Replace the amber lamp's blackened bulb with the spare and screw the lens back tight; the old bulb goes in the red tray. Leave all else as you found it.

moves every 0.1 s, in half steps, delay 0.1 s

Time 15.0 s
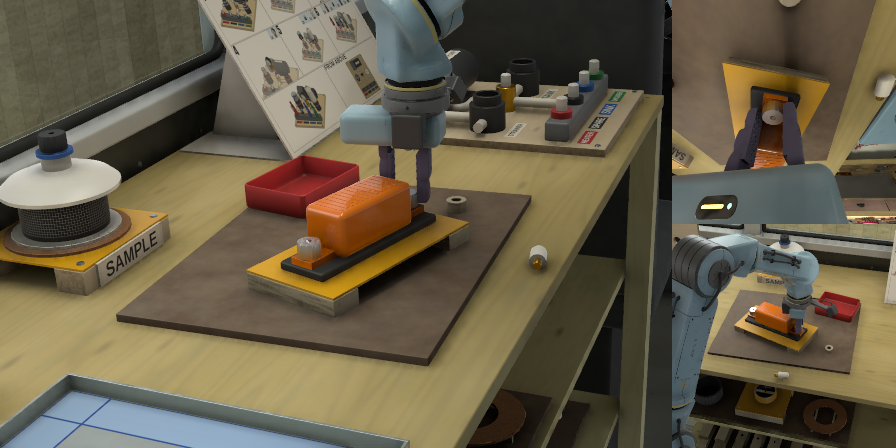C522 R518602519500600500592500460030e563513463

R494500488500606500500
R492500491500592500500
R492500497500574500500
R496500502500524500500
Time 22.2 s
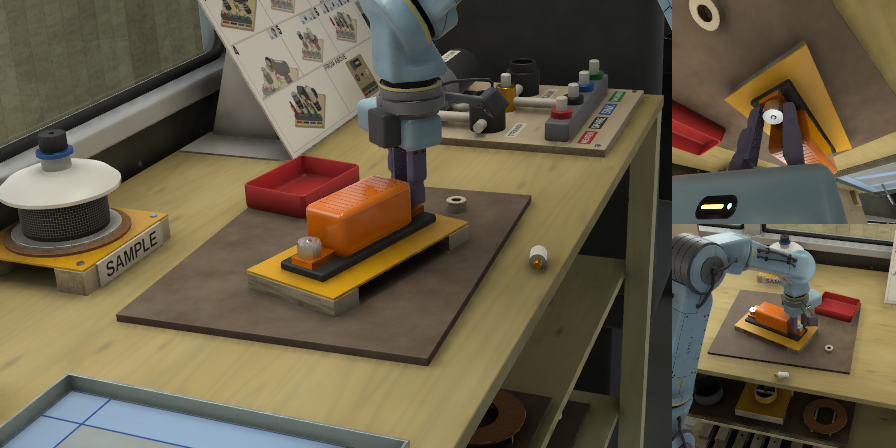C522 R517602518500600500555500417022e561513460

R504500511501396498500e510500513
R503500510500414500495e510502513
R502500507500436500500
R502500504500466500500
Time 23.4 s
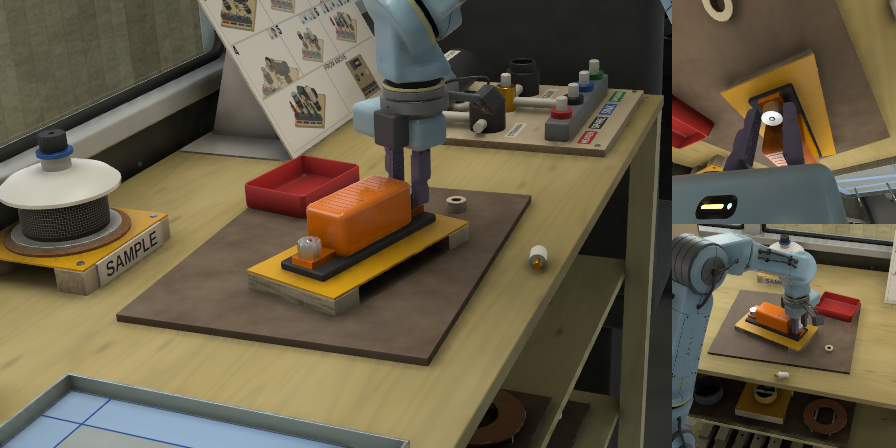C522 R517602517500600500554500416026e561513460

R496500502500524500492
R501500506501456498500
R507500508501410498500
R506500509500396500500
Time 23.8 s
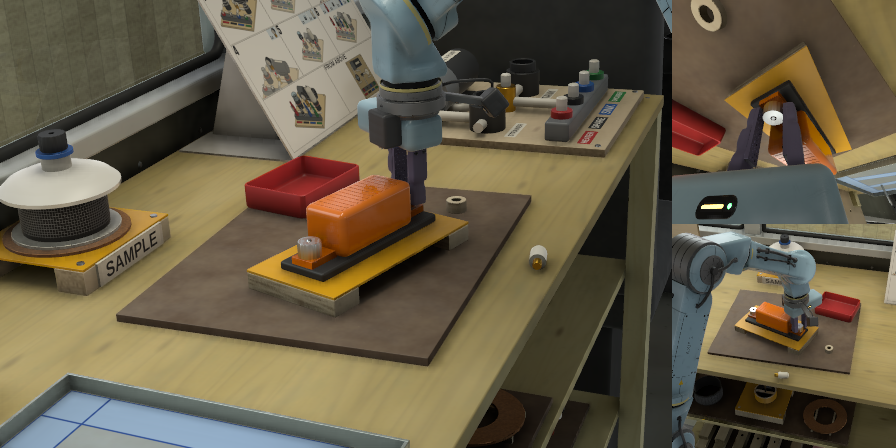C522 R517602518500600500556500417023e560513460

R506500509500400500494
R504500508500414500500
R501500506500444500510
R501500498500510500504
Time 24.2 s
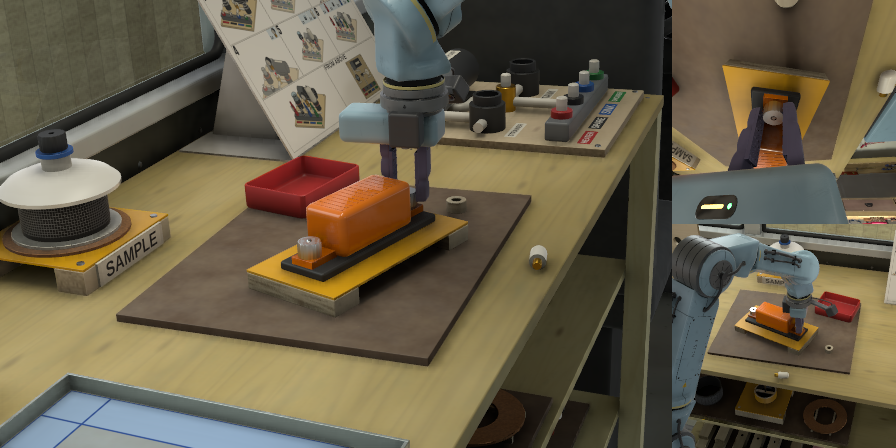C522 R518602520500600500595500470022e564514464

R502500491500572500500
R498500486500600500500
R494500488500604500500
R490500493500594500500
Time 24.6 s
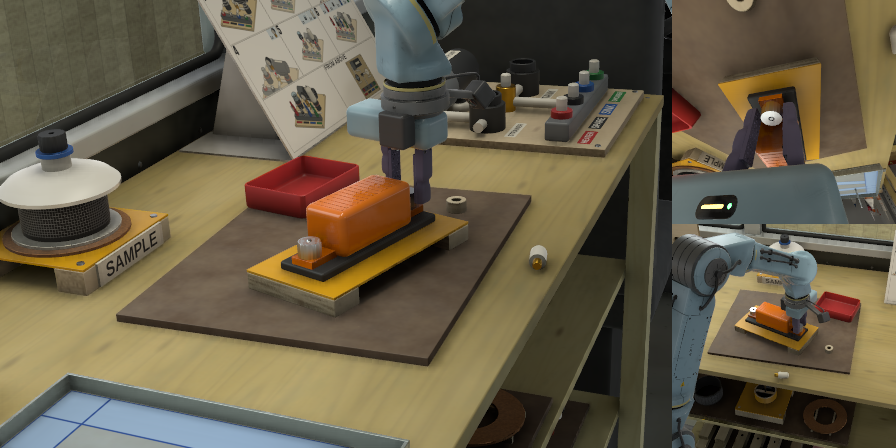C522 R517602518500600500569500427027e563513462

R492500497500574500500e481502485
R496500502500524500492e488502493
R504500505500456500500
R508500509500410500500
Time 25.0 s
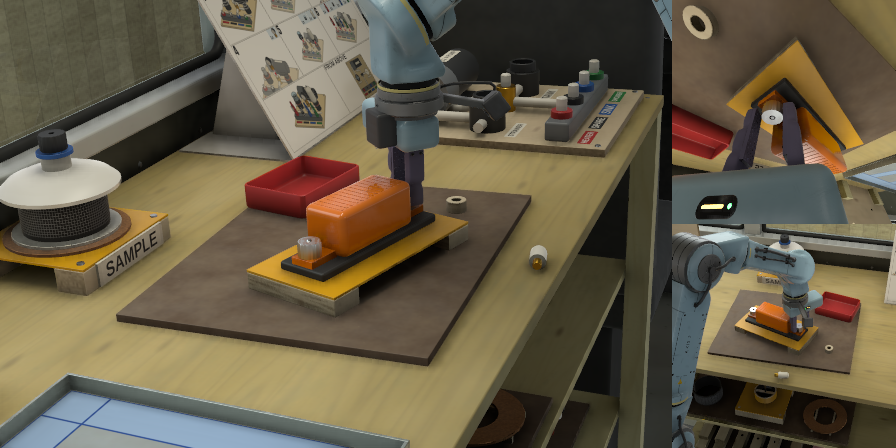C522 R516602517500600500541500409025e559513459

R507500510500396500500
R506500512500398500500
R504500511502414501494
R502500507502442501510
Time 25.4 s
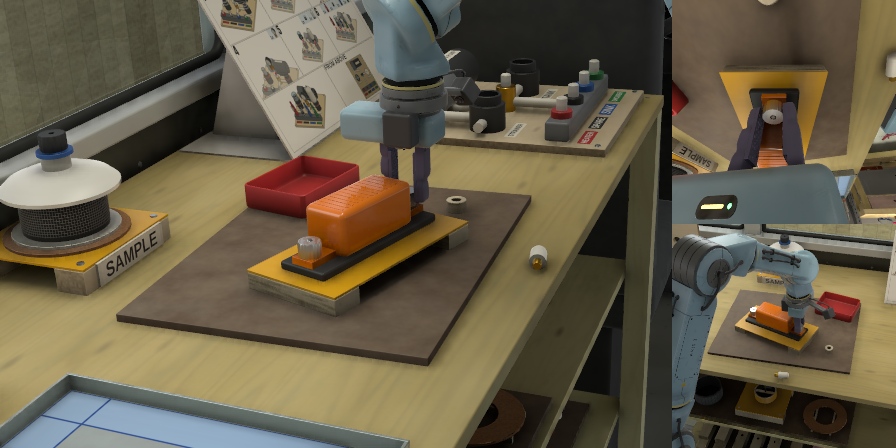C522 R517602519500600500591500459023e563514463

R503500500500508500504
R502500491500570500500
R497500488502598501500
R494498488502602501500
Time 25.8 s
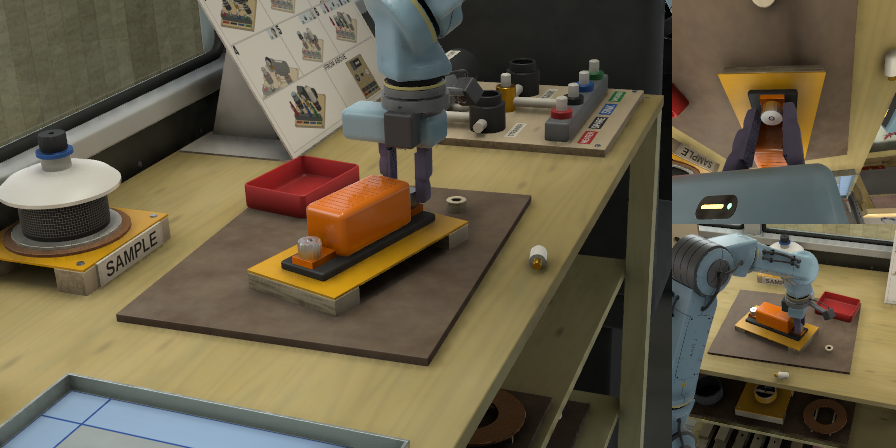C522 R518602518500600500581500442027e563513463

R493500492500592500500
R492500497500576500500
R496500502500524500492
R502500507500456500500
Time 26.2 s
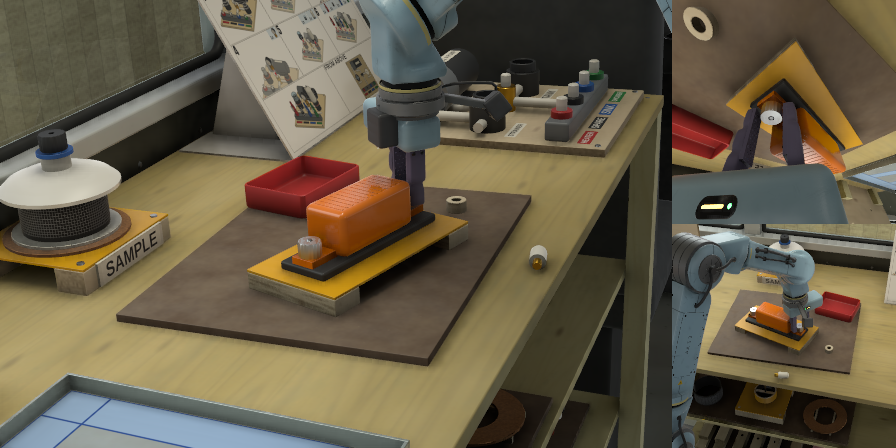C522 R516602517500600501534501406025e560513459

R507500508500410500500
R506500509500398500500
R504500511501398498495
R503500510501414498500
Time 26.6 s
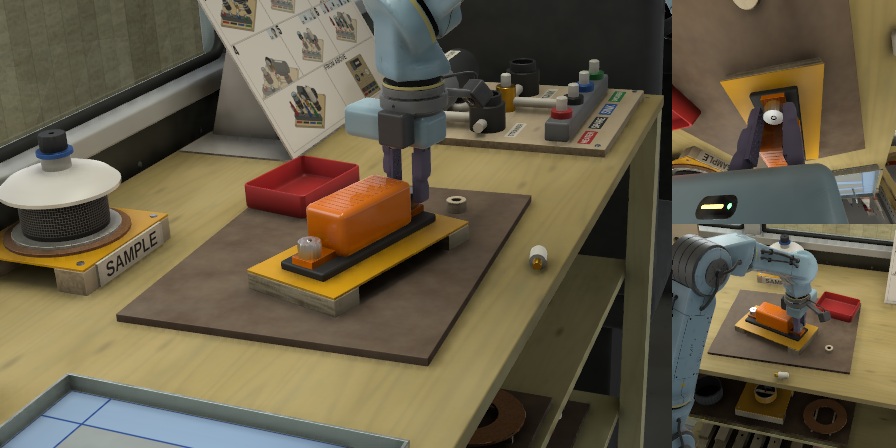C522 R517602519500600500583500444022e563513462

R501500506500444500510
R501500498500510500504e493498492
R502500491500572500500
R497500488500600500500
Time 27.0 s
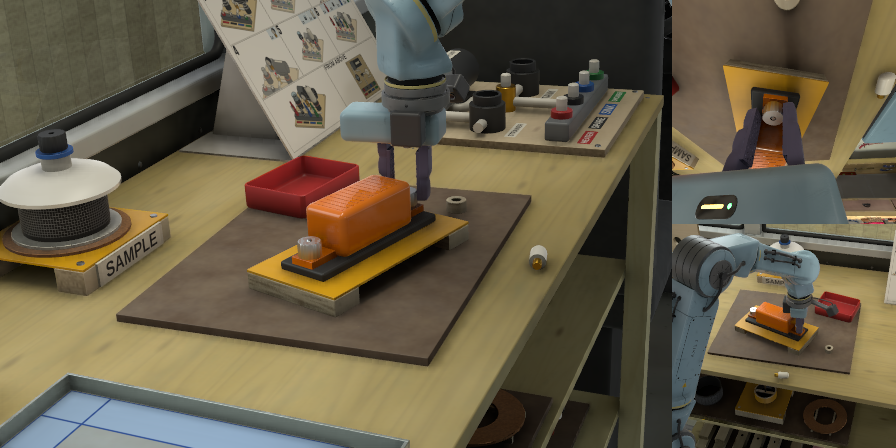C522 R518602519500600500591500459026e564513463

R496500489500606500500
R492500491500592500500
R491500496500574500500
R496500502500522500492
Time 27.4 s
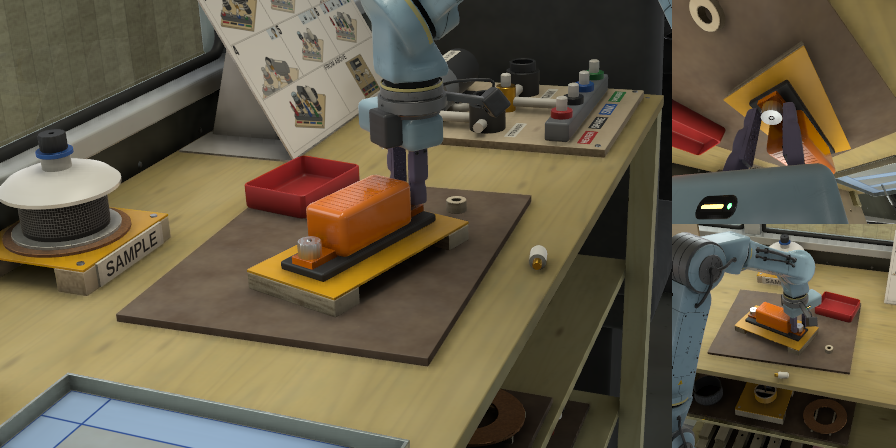C522 R517602517500600500541500409026e560513459

R504500505500454500500
R508500509500410500500
R507500510500398500500
R504500511500400500494
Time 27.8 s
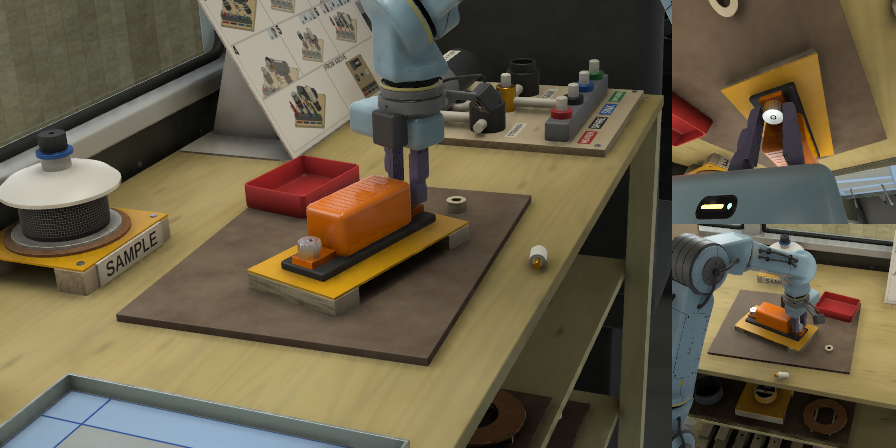C522 R517602518500600500571500430022e561513461

R503500510500414500500
R502500507500444500510
R503500500500510500504
R502500491500570500500
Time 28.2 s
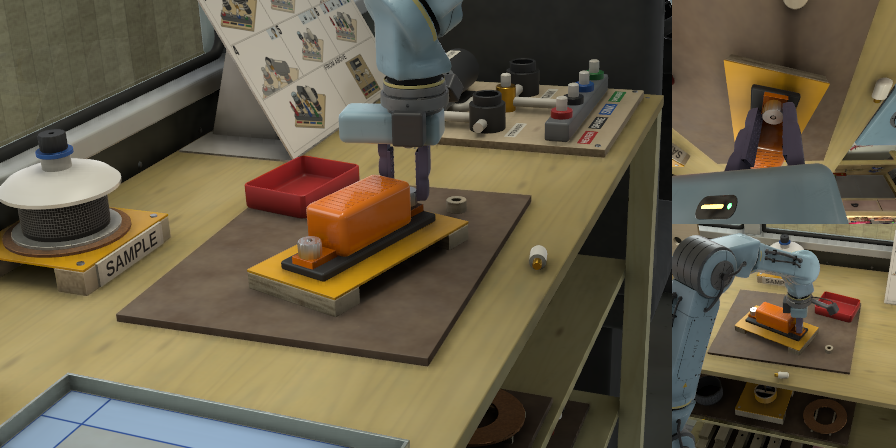C522 R518602520500600500596500471029e564513464

R497500488500598500500
R493500490500604500500
R492500491500594500500
R492500497500574500500
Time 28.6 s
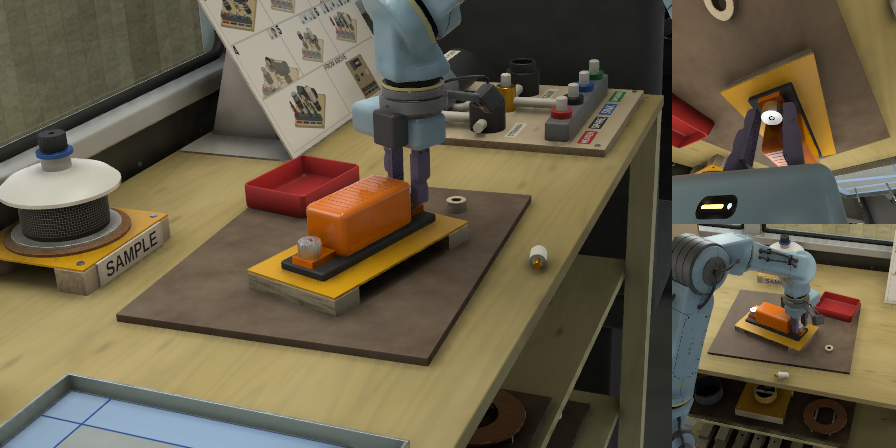C522 R517602517500600500554500416026e562513461

R496500502500524500492
R504500505500456500500e502502504
R508500509500410500500
R507500510501396498500
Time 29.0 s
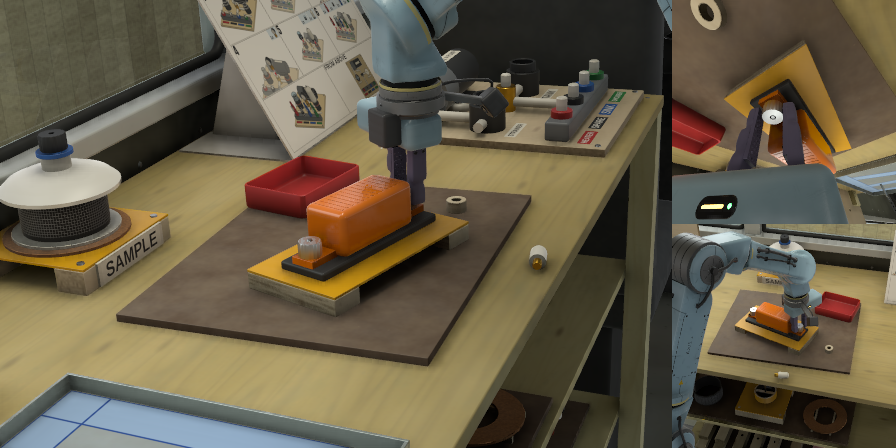C522 R517602518500600500555500417023e560513460

R506500509501396498500
R503500510500414500494
R502500507500446500510
R501500498500512500504
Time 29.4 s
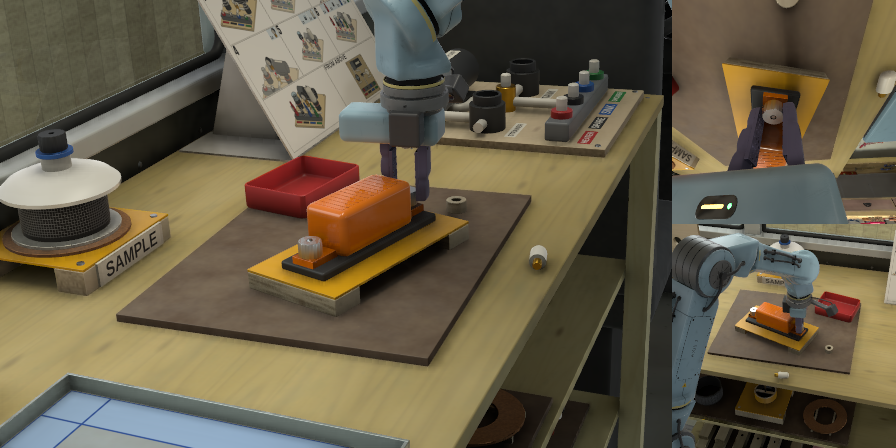C522 R518602520500600500595500470023e564514464

R500500490500572500500
R497500488500600500500
R494500488500604500500
R493500492500594500500
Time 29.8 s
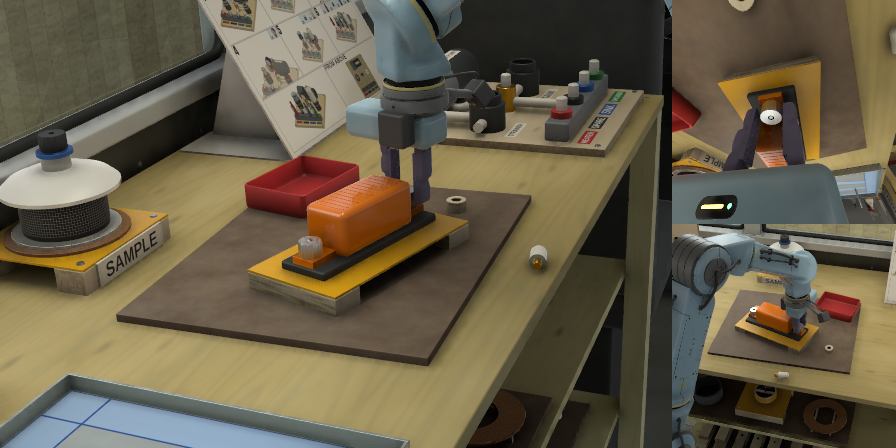C522 R517602518500600500569500427027e562513462

R492498497500574500500
R496500502500526500492
R504500505500454500500
R507500508500408500500
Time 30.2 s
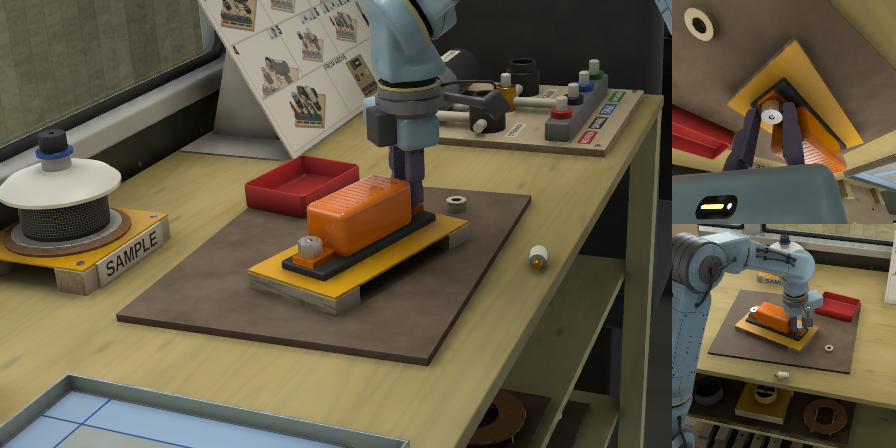C522 R516602517500600500541500409025e560513459

R506500509500398500500
R506500509500400500500
R504500508500416500495
R502500507502440501500
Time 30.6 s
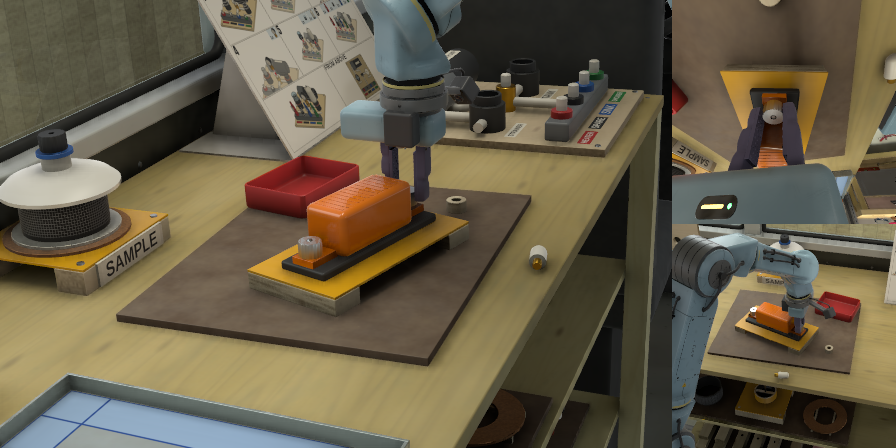C522 R517602519500600500591500459022e564513463

R502500504500466500500
hold
hold
R501500496500544500510
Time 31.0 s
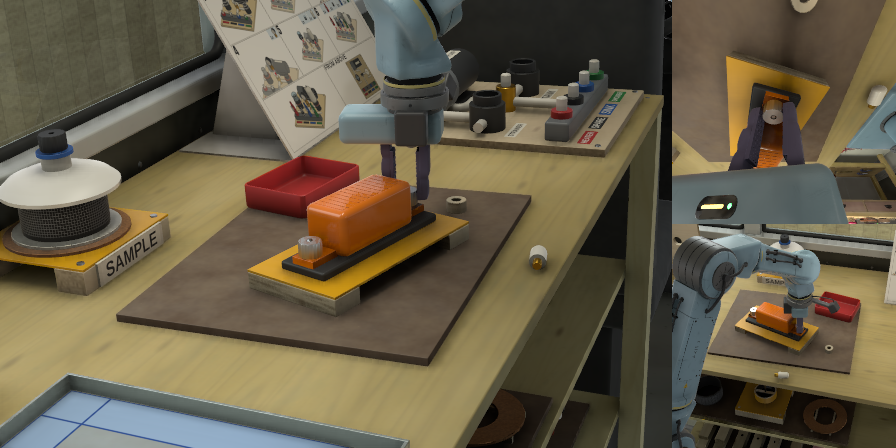C522 R518602520500600500598500480022e565514465

R502500491500588500504e484496478
R498500489500604500500
R493498490500604500500
R492498494500592500500
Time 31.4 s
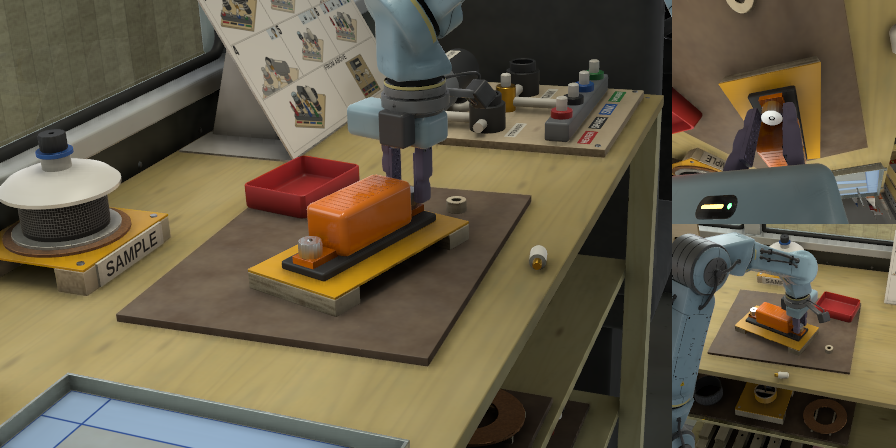C522 R517602518500600500569500427026e562513461

R491500496500574500500
R494502501500524500492
R504500505500456500500
R507500508500410500500
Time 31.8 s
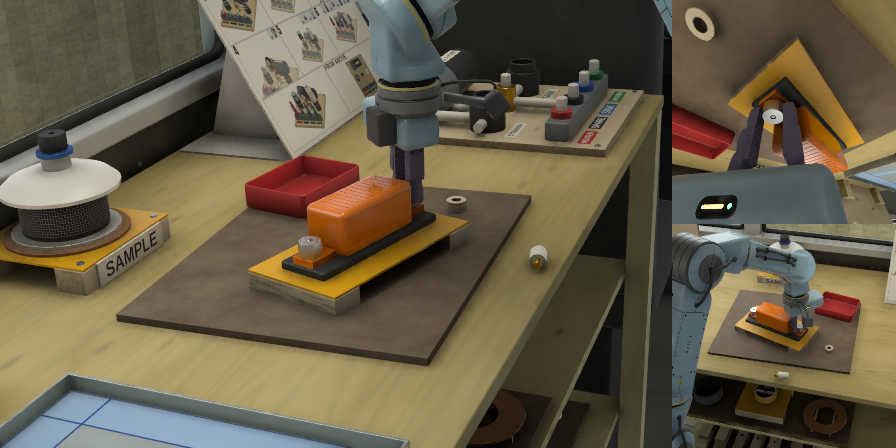C522 R516602518500600500540500408023e560513459

R507500510501394498500
R504500511501396498495
R503500510500414500500
R502500507500444500510
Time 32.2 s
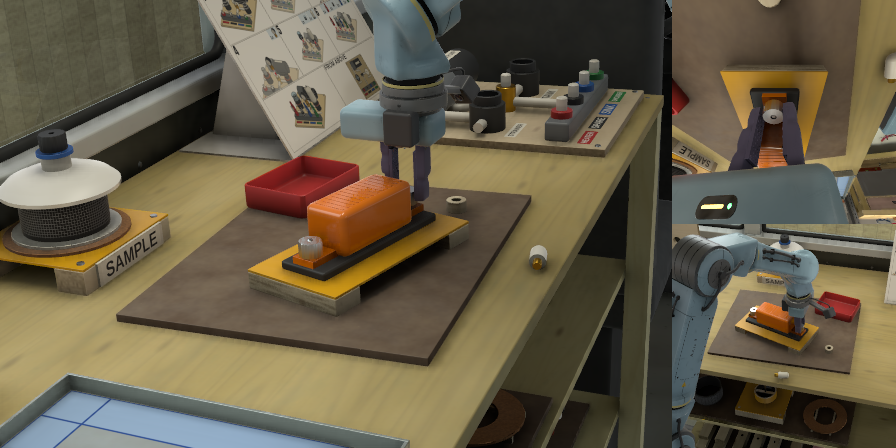C522 R517602519500600500592500460022e563513463

R501500498500512500504
R502500491500572500500
R497500488500600500500
R494500488500606500500
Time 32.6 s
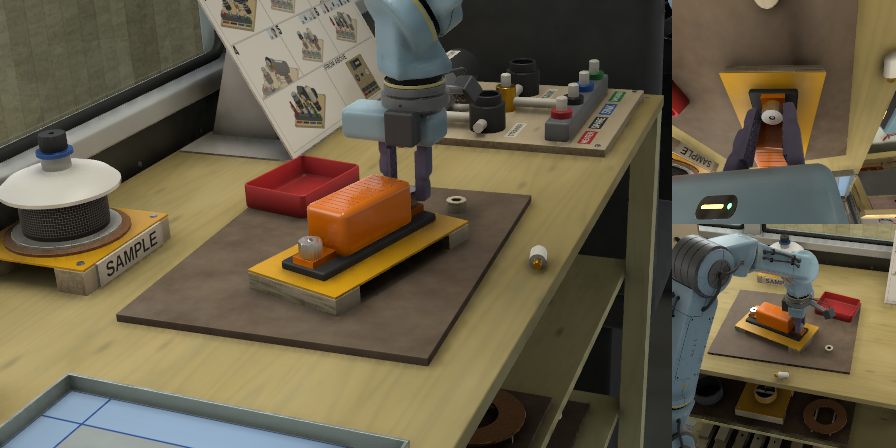C522 R518602519500600500582500443026e564513463

R492500491500596500500
R492500497500574500500
R496500502500524500492
R502500504500454500500e502500504
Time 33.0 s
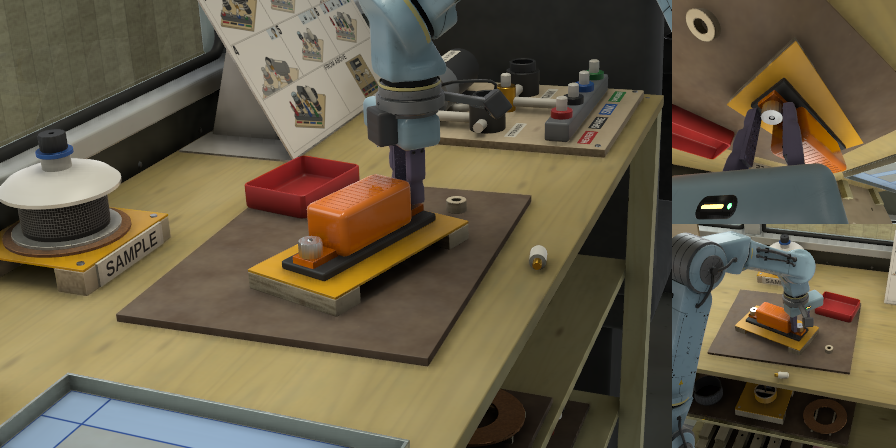C522 R516602517500600500534500406026e560513460

R507500508500410500500
R507500510500394500500
R504500511500398500500
R503500510502416501494
